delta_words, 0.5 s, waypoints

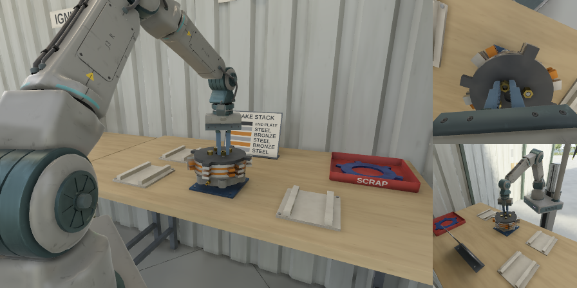R 18 235 769, 0 100 0, -100 0 0, 16. Base. Camera 370, 0 27 96, 100 2 0

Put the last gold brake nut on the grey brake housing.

R left 2 down 2 ccw 8 open 14 B500500500
